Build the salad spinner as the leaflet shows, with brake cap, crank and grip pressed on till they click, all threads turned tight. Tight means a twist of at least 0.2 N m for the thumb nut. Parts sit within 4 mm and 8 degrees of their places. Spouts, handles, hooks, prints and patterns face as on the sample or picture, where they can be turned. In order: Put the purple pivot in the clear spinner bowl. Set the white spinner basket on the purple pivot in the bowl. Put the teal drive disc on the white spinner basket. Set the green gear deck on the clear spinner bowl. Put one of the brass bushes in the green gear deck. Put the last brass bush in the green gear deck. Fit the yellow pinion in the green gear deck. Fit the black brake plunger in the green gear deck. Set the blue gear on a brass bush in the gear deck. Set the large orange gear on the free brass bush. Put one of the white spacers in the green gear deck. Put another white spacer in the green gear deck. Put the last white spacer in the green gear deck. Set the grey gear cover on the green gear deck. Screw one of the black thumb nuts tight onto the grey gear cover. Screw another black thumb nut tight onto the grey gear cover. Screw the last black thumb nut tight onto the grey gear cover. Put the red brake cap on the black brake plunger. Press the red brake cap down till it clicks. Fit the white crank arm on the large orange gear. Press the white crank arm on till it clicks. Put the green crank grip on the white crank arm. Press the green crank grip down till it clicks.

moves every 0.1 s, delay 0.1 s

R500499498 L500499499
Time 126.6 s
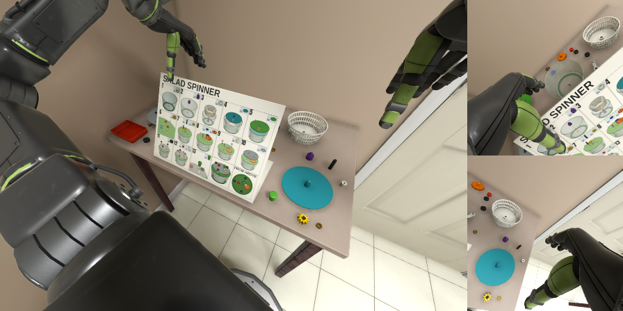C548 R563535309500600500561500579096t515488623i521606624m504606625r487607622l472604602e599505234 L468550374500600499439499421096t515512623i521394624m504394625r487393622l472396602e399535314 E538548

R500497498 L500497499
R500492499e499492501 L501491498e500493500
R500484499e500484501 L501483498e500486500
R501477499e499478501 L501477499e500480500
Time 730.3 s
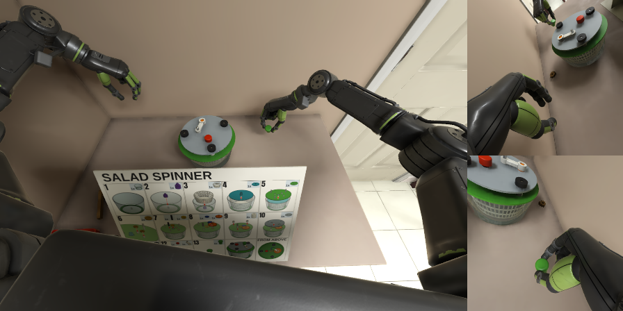C556 R535619361486597480418500557010t515531624i516565625m507545563r489542556l478542551e597567292 L412592370500600499403500478027t515474625i523432625m506432626r490459566l479461559e386551294 E509556

R502500501488509510500
R503500501488509510500
R503500501488509510500
R503502500489509510500
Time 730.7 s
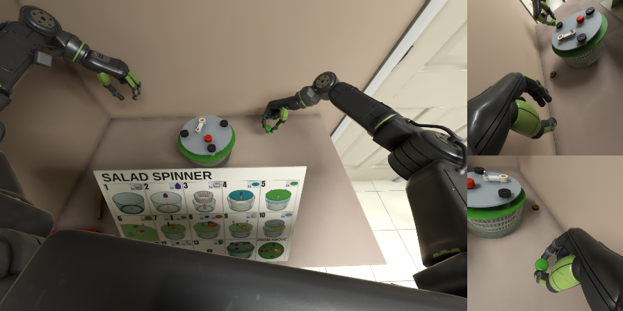C556 R535619361468588466426500567010t516530624i516565625m507545563r490543556l478542551e594570293 L412592370500600499403500478027t515474625i523432625m506432626r490459566l479461559e386551294 E509556

R503507499491508509500
R502516499493506507500
R501519499496504505500e490511503
R500519499e491507502
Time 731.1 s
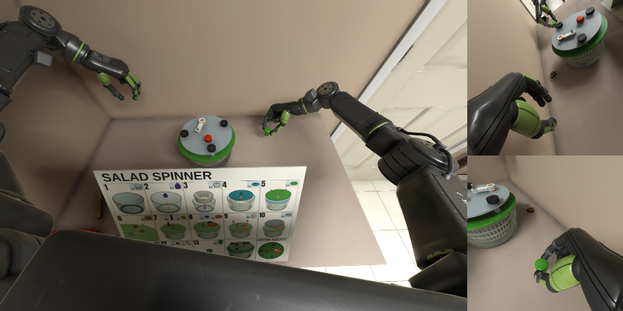C556 R535624362454579459434500575010t516530624i516565625m507545563r490543556l478542551e592575293 L412592370500600499403500478027t515474625i523432625m506432626r490459566l479461559e386551294 E509556

R501513499
R501505498500500500500
hold
hold
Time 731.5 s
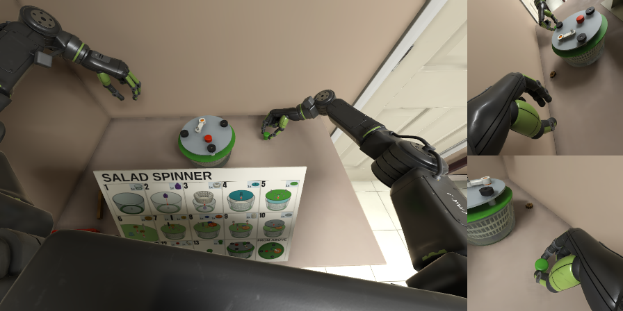C556 R535629361453578459434500575010t516530624i516565625m507545563r490543556l478542551e590577293 L412592370500600499403500478027t515474625i523432625m506432626r490459566l479461559e386551294 E509556

hold
R501502499500500499500
R501506499499500499500
R501508498
R501508498499500499500
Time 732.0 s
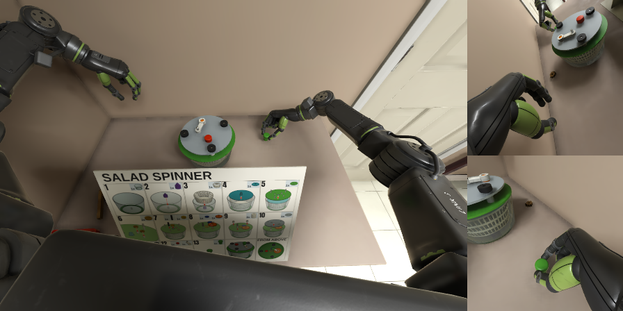C556 R535631362454578458434502575010t516530624i516565625m507545563r490543556l478542551e589578293 L412592370500600499403500478027t515474625i523432625m506432626r490459566l479461559e386551294 E509556

R501505498
R501503498
hold
hold
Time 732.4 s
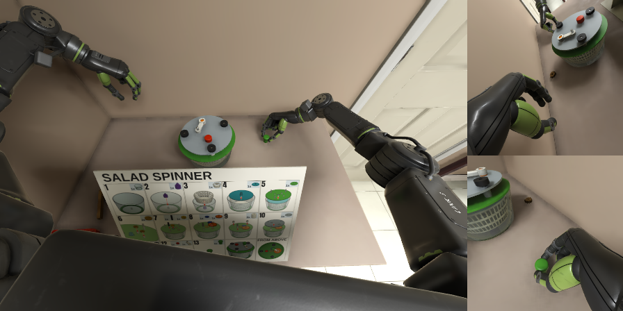C556 R535633361454578458434503575010t516530624i516565625m507545563r490543556l478542551e588579293 L412592370500600499403500478027t515474625i523432625m506432626r490459566l479461559e386551294 E509556

Rt500508498i500493498
Rt500503499i500498499
Rt500499500i500501500
Rt500497500i500503500
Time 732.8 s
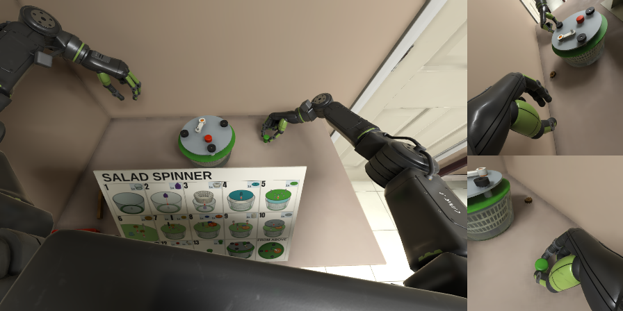C556 R535633361454578458434503575011t516530624i516566625m507545563r490543556l478542551e588579293 L412592370500600499403500478027t515474625i523432625m506432626r490459566l479461559e386551294 E509556

Rt500495500i500505500
Rt500490500i500509501m500499505r500498503l501498503
Rt500492500i500505501m500499506r501497504l500499503
Rt499495500m500500506r500498506l501498505
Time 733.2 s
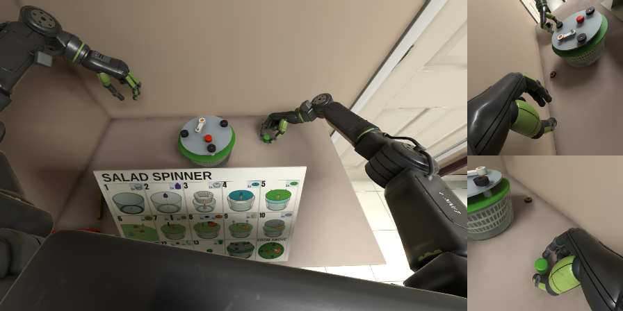C556 R535633361454578457434503575022t516522624i516574625m507544566r490542558l478541553e587579293 L412592370500600499403500478027t515474625i523432625m506432626r490459566l479461559e386551294 E509556

Rm500500506l500499503
Rt499500500i499500500m500500505
R500498499r500500502l500500502
R500494499r500500502
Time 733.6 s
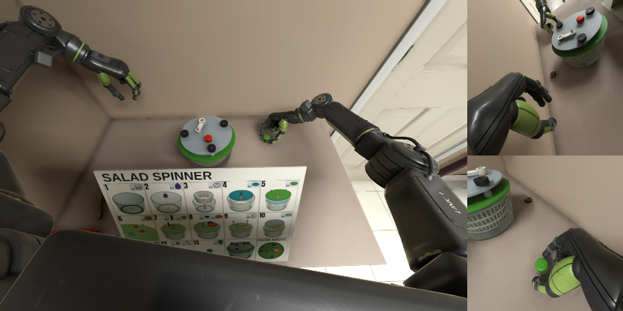C556 R535633361454578457434503575025t515519624i515574626m507544573r490540563l478540556e587579293 L412592370500600499403500478027t515474625i523432625m506432626r490459566l479461559e386551294 E509556

R501489499m500500501r500500502
R501481499r500500502l501500502
R501475498
R501477498
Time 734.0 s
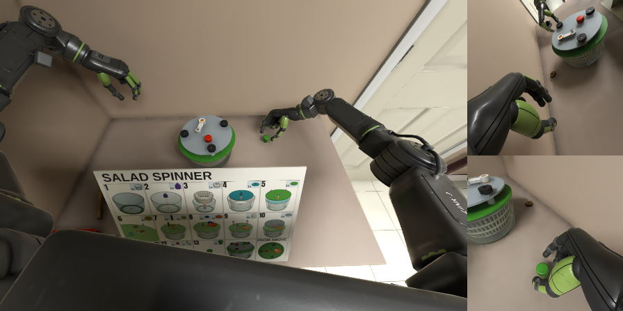C556 R535628361454578458434503575025t515519624i515574626m507544574r490540565l479539559e589577293 L412592370500600499403500478027t515474625i523432625m506432626r490459566l479461559e386551294 E509556

R501484499
R501491499
hold
hold
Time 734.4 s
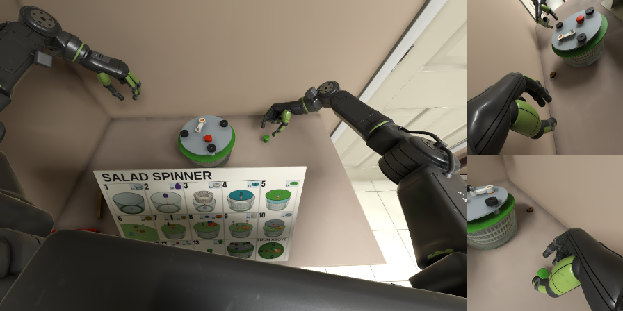C556 R535622361455578458434503575025t515519624i515574626m507544574r490540566l479539559e592574293 L412592370500600499403500478027t515474625i523432625m506432626r490459566l479461559e386551294 E509556

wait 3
Rt500497501i501505501m499500505
Rt500487502i502515502m499503521
Rt500477500i505523500m498524542
R501498499t500474498i506522498m499549544
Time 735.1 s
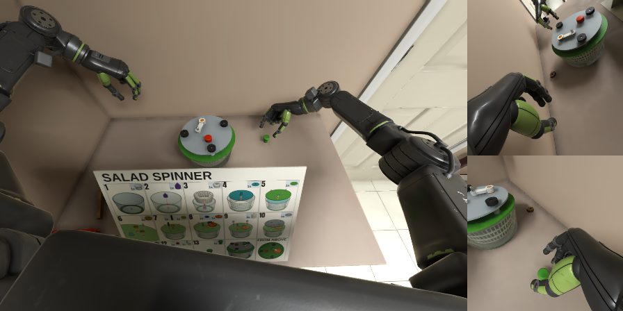C556 R535622361454578457434503575040t515511626i516586627m506544590r490540566l479539559e592574293 L412592370500600499403500478027t515474625i523432625m506432626r490459566l479461559e386551294 E509556

Rt500481497i507516497m500549527
Ri504508498m502535506
Rm502519499
hold
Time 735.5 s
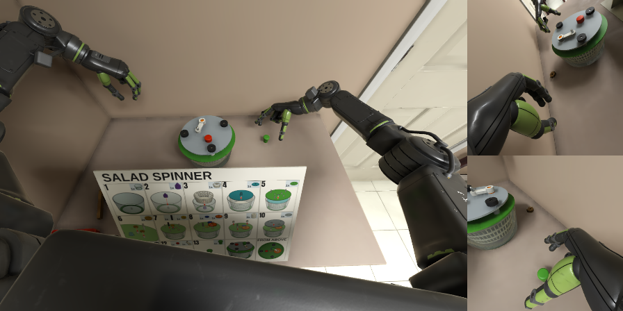C556 R535622361454578457434503575096t515488623i523605624m506599626r490540566l479539559e592574293 L412592370500600499403500478027t515474625i523432625m506432626r490459566l479461559e386551294 E509556

Rt500505501i500495501m500493500
R500499498501500499500t500512501i500488501m500488500
R500498498503500497500t500515501i500487500m500488500
R500498498505500495500t500513500i500489500m500488500
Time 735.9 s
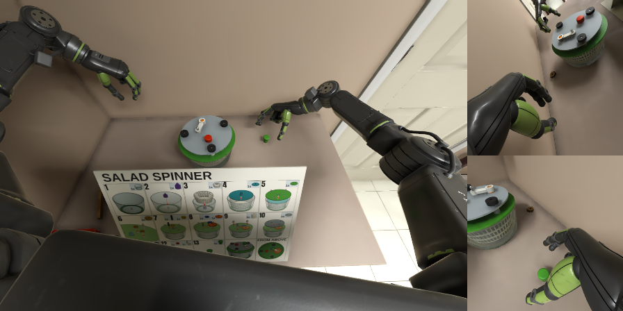C556 R535622361455579458434503575084t515497624i523596626m506595625r490540566l479539559e592574293 L412592370500600499403500478027t515474625i523432625m506432626r490459566l479461559e386551294 E509556

R500497498507500493500t500512500i500488500m500488500
R499497498508501492500t500513500i500488500m500488500
R499497498509501491500t500513500i500489500m500488500e510489498
R499498498509500491500t500510500m500495500
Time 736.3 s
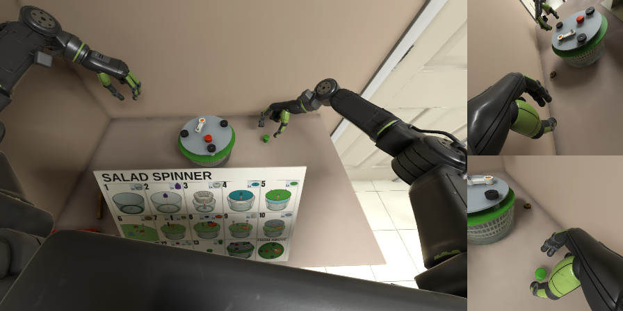C556 R535622361464587467435502576052t515513624i523580625m506580625r490540566l479539559e596572291 L412592370500600499403500478027t515474625i523432625m506432626r490459566l479461559e386551294 E509556

R499498498509500491500t500502500i500495500m500495500
R499498498508500491500t500502500i500496500
R499498498508500491500t500504499m500496499
R499498498509500491500t502519496i499490498m500490497r500500498l500500498
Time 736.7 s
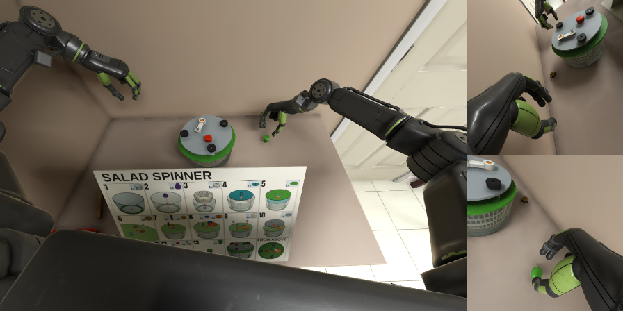C556 R535622361477595478435502576039t515519624i523574625m506573625r490540566l479539559e600567290 L412592370500600499403500478027t515474625i523432625m506432626r490459566l479461559e386551294 E509556

R499498498509500491500t501505499i500496499m500497499r501500500l500499500
R499498498508501491500t500495501i501502500m500503501r500500501
R499499498508501492500m500506502l500500501e501486502
R499500498508500492500
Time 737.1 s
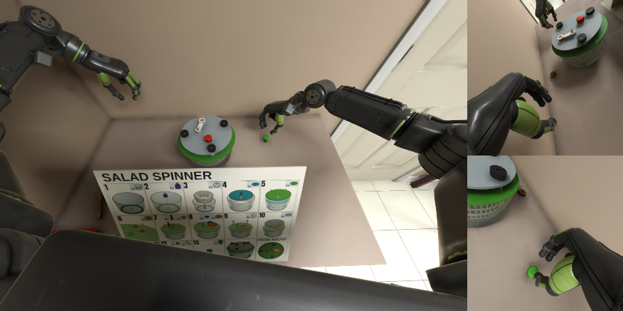C556 R535622362490599491436501577032t516524624i524571625m506571625r490540566l479539559e602562290 L412592370500600499403500478027t515474625i523432625m506432626r490459566l479461559e386551294 E509556

R499502498507500493500
R499503498505500495500
R500504498503500497500
hold
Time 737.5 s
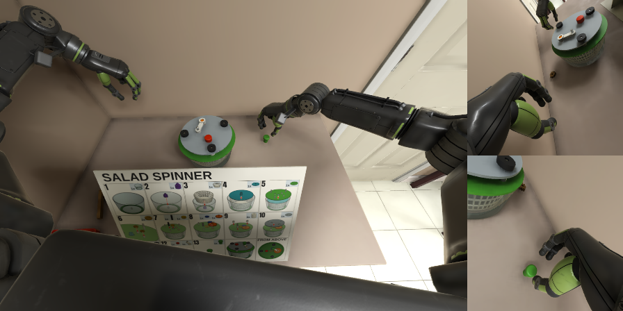C556 R534623362499600500436500577037t515521624i524572625m506573625r490540566l478539559e602559290 L412592370500600499403500478027t515474625i523432625m506432626r490459566l479461559e386551295 E509556

hold
R501499499
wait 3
R501505498
R501511497
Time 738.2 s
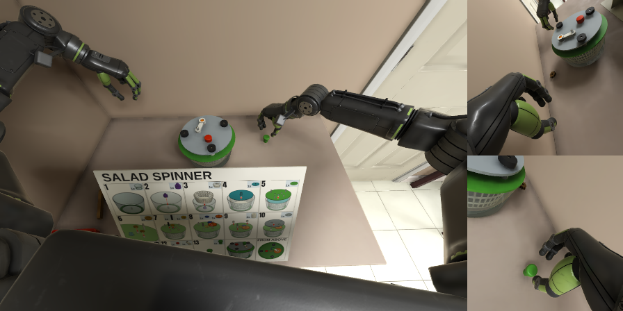C556 R535624362500600500436500577037t515521624i524572625m506573625r490540566l478539559e602559290 L412592370500600499403500478027t515474625i523432625m506432626r490459566l479461559e386551295 E509556

R500517497
R500519498
R500515498
R501508498500501500500
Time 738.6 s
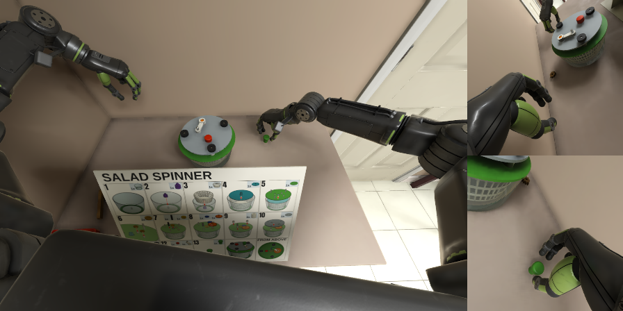C556 R534630361500600500436500577037t515521624i524572625m506573625r490540566l478539559e601563290 L412592370500600499403500478027t515474625i523432625m506432626r490459566l479461559e386551294 E509556

hold
R501500498500500500500
R501499499
hold
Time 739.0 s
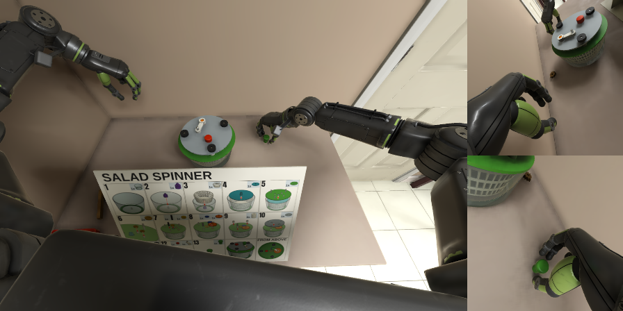C556 R535633361500600500437500577037t515521624i524572625m506573625r490540566l478539559e601564290 L412592370500600499403500478027t515474625i523432625m506432626r490459566l479461559e386551295 E509556

Rt500505500i500496500m500495500
hold
Rt500505500i500496500m500495500
Rt500504500i500496500m500495500
Ri500496500m500495500
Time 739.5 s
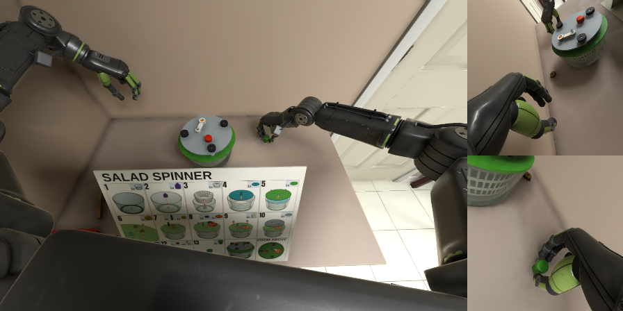C556 R535633361500600500437500577028t515525624i524568625m506568625r490540566l478539559e601564290 L412592370500600499403500478027t515474625i523432625m506432626r490459566l479461559e386551294 E509556

Rt500503500i500496500m500495500
Rt500504500i500496500m500495500
Rt499499500i500496500m500500499
Ri500496500m500500499
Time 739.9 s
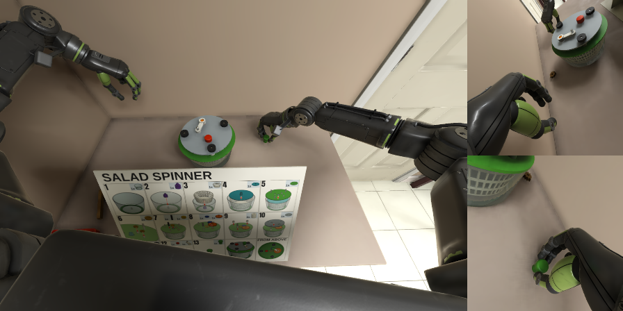C556 R535633361500600500437500577021t516528625i524564625m506563626r490540566l478539559e601564290 L412592370500600499403500478027t515474625i523432625m506432626r490459566l479461559e386551294 E509556

Rt500507498i499499499m500496498r500500499
Rt502514497i499498499m500493498r500500497l501500497
Rt502510498i499499499m500495499
Rt501510498i499496499m500495499r500500497
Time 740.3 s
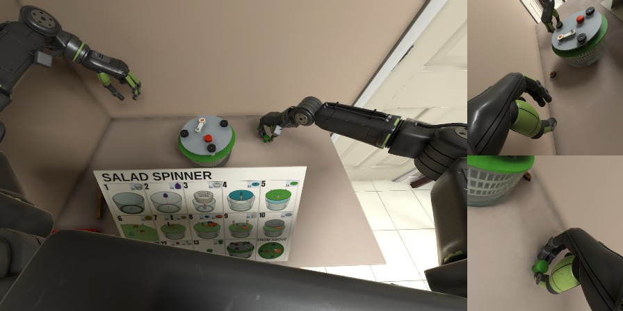C556 R535633361500600500437500577019t515528624i524563625m506562625r490540565l479539559e601564290 L412592370500600499403500478027t515474625i523432625m506432626r490459566l479461559e386551295 E509556

Rt500511497i499495499m500494498r500500497l501500498
Rt500512497m500493498r500500497l501501498
Rm499493497r500500497l500500498
Ri499495498r500500497l500500498
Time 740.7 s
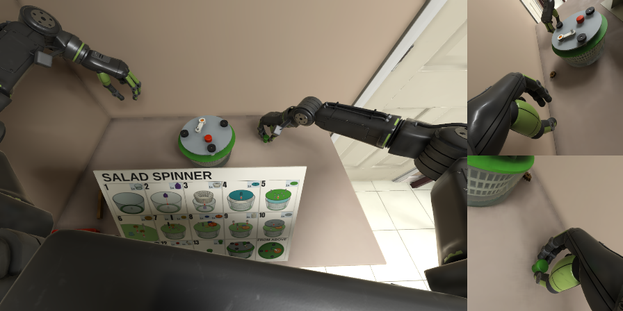C556 R535633361500600500437500577018t516529624i524563625m507562625r490540561l479540555e601564290 L412592370500600499403500478027t515474625i523432625m506432626r490459566l479461559e386551295 E509556

R501496499t501513496i499494498l500500498
R500490499r500501498l500501498
R500479499r500501498
R499469498t500511497i500495499l500501499
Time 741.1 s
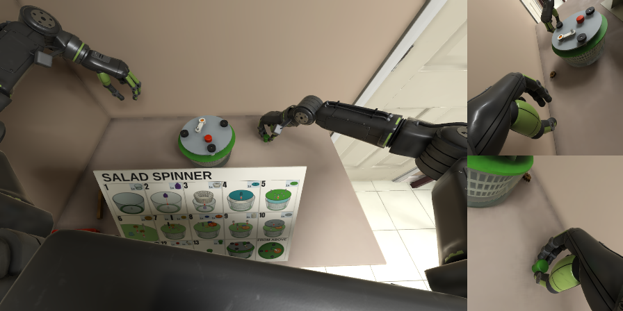C556 R534631361500600500437500577018t516529624i523563625m506561625r490540558l479540553e601563290 L412592370500600499403500478027t515474625i523432625m506432626r490459566l479461559e386551294 E509556

R495460498500499500500e501480502
R490455497500498500500r500501499l500501499e497476505
R485453496500497500500
R481455494500497500500
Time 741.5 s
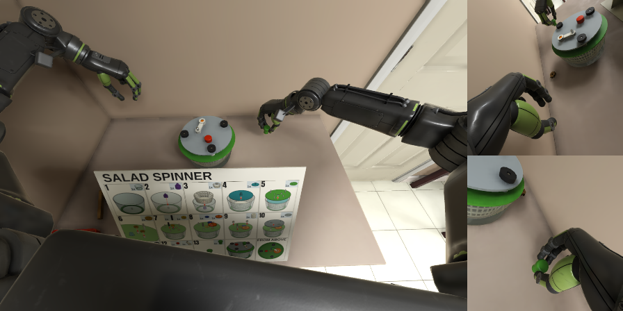C556 R532616361500600500436500576018t516529624i524563625m506561625r490541557l478541552e602556291 L412593370500600499403500478027t515474625i523432625m506432626r490459566l479461559e386551294 E509556

R477456493500497500500r499502499
R474458493500497500500
R470463492500496500500e482480510
R466469490500496500500e477481512
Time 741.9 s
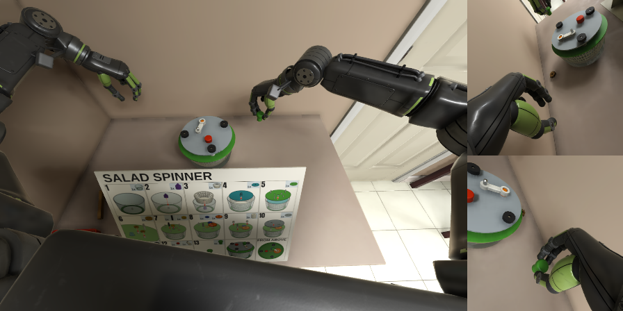C556 R522598358500600500432500574018t516529624i524563625m506561625r490543556l478542551e598547294 L412593370500600499403500478027t515474625i523432625m506432626r490459566l479461559e386551294 E509556

R461478489499497500500e473485513
R456484488500497501500
R454491488500497501500
R454494487500497500500
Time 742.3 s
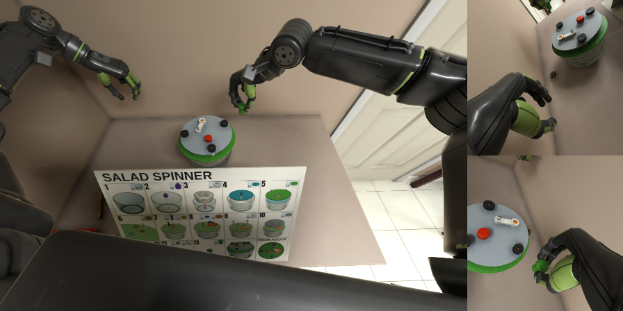C556 R505587354500600500428500570018t516529624i524563625m506561625r490543556l478542551e588540299 L412592370500600499403500478027t515474625i523432625m506432626r490459566l479461559e386551295 E509556

R454498487500497500500
R454502487501497500500e462497510
R457508487501497501500e465501508
R462512489500497501500e468505506
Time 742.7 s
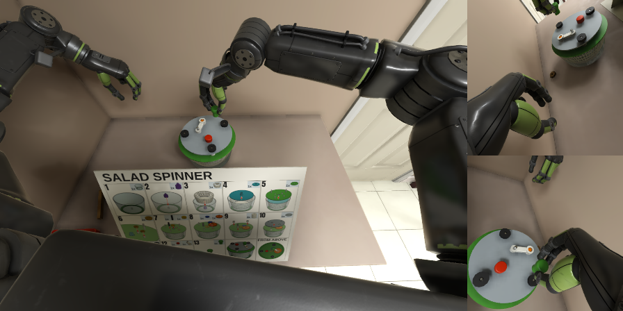C556 R485587349500600500425501567018t516529624i524563625m506561625r490543556l478542551e573538303 L412592370500600499403500478027t515474625i523432625m506432626r490459566l479461559e387551294 E509556

R474512492500498500500e477509504
R485509495e486506502
R494504497
R500501498500500501500
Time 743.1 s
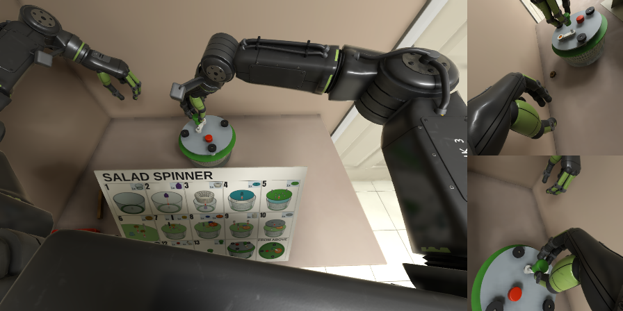C556 R472591346501600500423500564018t516529624i524563625m506561625r490543556l478542551e563540305 L412592370500600499403500478027t515474625i523432625m506432626r490459566l479461559e387551294 E509556

hold
hold
R500501499
R500504499
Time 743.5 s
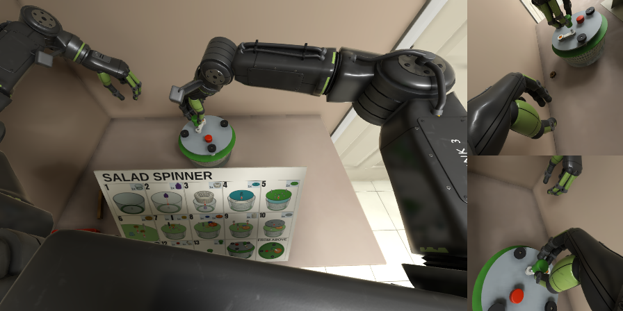C556 R472592346500600500423500564018t516529624i524563625m506561625r490543556l478542551e563541305 L412592370500600499403500478027t515474625i523432625m506432626r490459566l479461559e387551294 E509556

R501506499
R502506499
R502505499
R501505499
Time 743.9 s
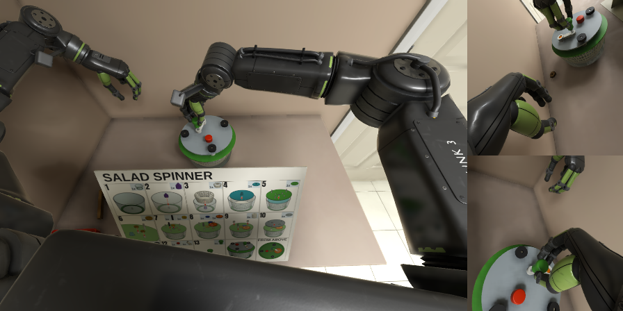C556 R472595346500600500423500564018t516529624i524563625m506561625r490543556l478542551e563542305 L412592370500600499403500478027t515474625i523432625m506432626r490459566l479461559e387551294 E509556

R500504499
R500504498
R501504498t499511497
R501503499
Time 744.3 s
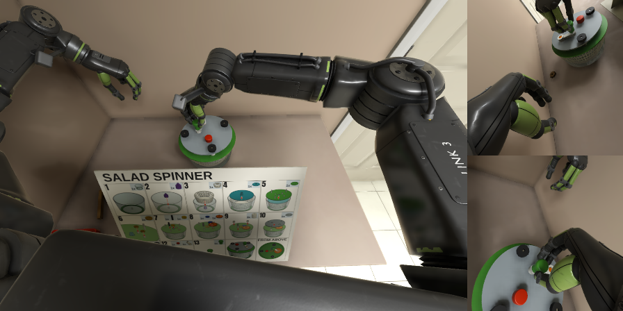C556 R472597346500600500423500564018t516529624i524563625m506561625r490543556l478542551e563543306 L412592370500600499403500478027t515474625i523432625m506432626r490459566l479461559e387551294 E509556

R501501499
hold
hold
hold
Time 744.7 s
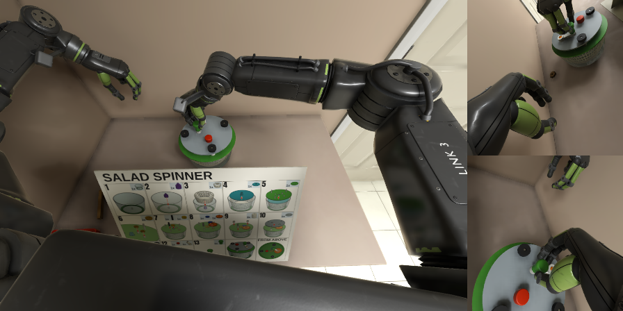C556 R472598346500600500423500564018t515529624i524562625m506561625r490543556l478542551e563544306 L412592370500600499403500478027t515474625i523432625m506432626r490459566l479461559e387551294 E509556

Rt500505499i499498499m500496499
Rt501500500i500499500m500499500
Rt500498500i500502500m500502500
Rt500497500i500504500m500504500
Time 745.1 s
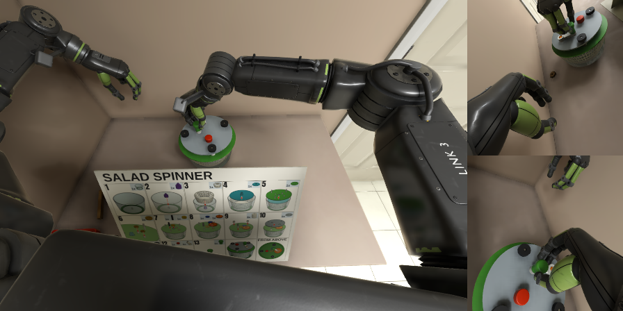C556 R472598346500600500423500564020t515527624i524563625m506562626r490543556l478542551e563544306 L412592370500600499403500478027t515474625i523432625m506432626r490459566l479461559e387551294 E509556

Rt500495500i500507500m500508500r500499502l500499501
Rt500497500r501497503l500499503
Rt500499500r500499505
Rm501501500r500499503l501499505
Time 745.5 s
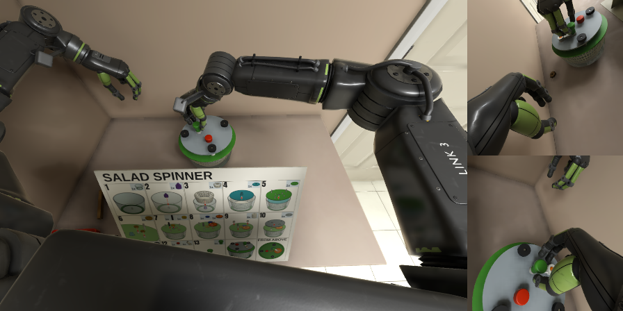C556 R472598346500600500423500564031t515523624i524570625m506570626r490541558l478541553e563544306 L412592370500600499403500478027t515474625i523432625m506432626r490459566l479461559e387551294 E509556

R501497499r500500502
R501493499r500500502l500500503
R501489499r500500502l500500502
R501487499r500500502
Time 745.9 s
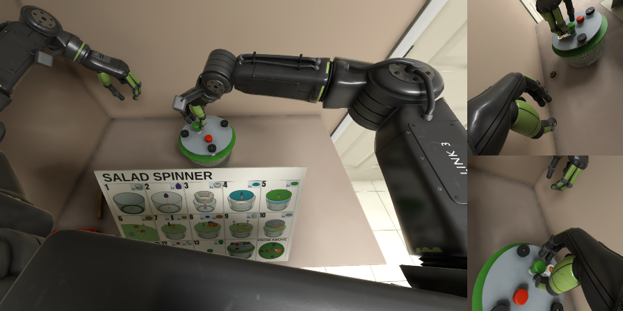C556 R472597346500600500423500564031t515524624i524570625m507570626r490541562l478540557e563544306 L412592370500600499403500478027t515474625i523432625m506432626r490459566l479461559e387551294 E509556

R497489501r500500502
R493493505r500500502l501500501
R490497507r500500502
R491499507l500499501
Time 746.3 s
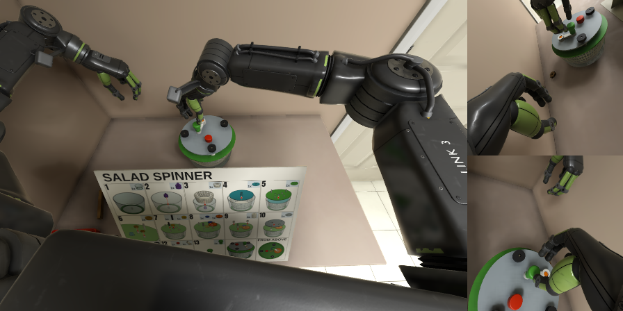C556 R470593348500600500423500564031t515524624i524570625m507570626r490541564l479540559e561542306 L412592370500600499403500478027t515474625i523432625m506432626r490459566l479461559e387551295 E509556

R493499504r500499501
hold
hold
R502499499l501500500
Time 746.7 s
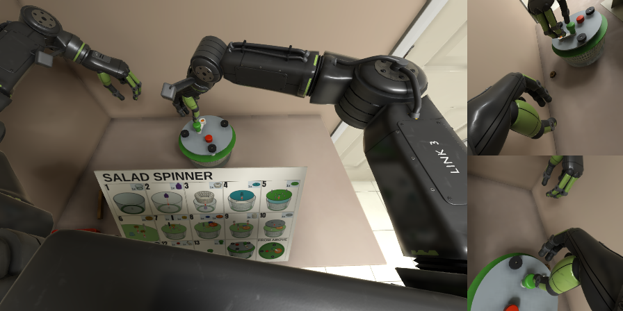C556 R467593350500600500423500564031t515524624i524570625m507570626r490540566l478539560e557543306 L412592370500600499403500478027t515474625i523432625m506432626r490459566l479461559e387551294 E509556

hold
hold
R500502498
R500505497
R500507497e497511501
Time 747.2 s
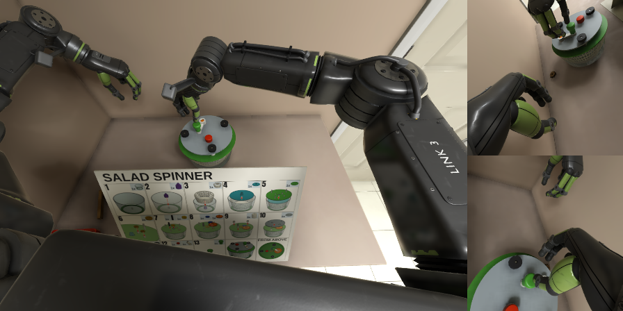C556 R467594350500600500423500564031t515524624i524570625m507570626r490540566l479539560e557543306 L412592370500600499403500478027t515474625i523432625m506432626r490459566l479461559e387551294 E509556

R501507498e497511501
R501510499e496511501
R501514499500500499500
R502517499
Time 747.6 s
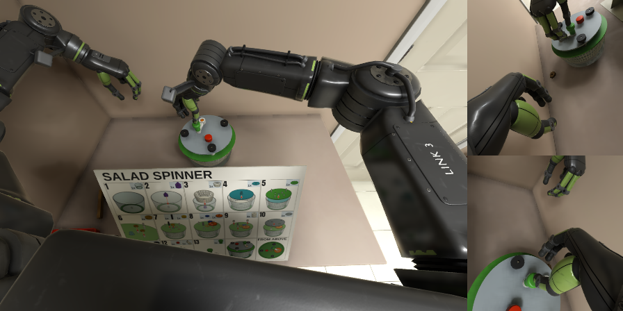C556 R466595350500600500423500564031t515524624i524570625m507570626r490540566l479539560e556546307 L412592370500600499403500478027t515474625i523432625m506432626r490459566l479461559e387551295 E509556

R502519500
R502519500
R502518500t501499502
R502513500
